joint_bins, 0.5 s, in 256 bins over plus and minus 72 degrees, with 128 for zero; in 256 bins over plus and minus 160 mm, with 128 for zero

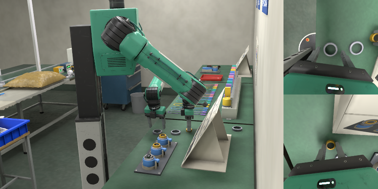R joints 50 -2 -99 77 52 -76 92, 406 139 23, -1 0 -100, -8 -100 0, 34. L joints 36 32 -106 123 -156 96 -11, 225 131 44, 8 20 -98, 92 -39 0, 71. Torso joints 835. Base. Camera 195 -1530 684, -3 96 -26, 100 2 -5

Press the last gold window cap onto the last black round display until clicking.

132 150 132 157 135 121 135 55 128 128 128 128 128 128 128 165 128 128 128 128
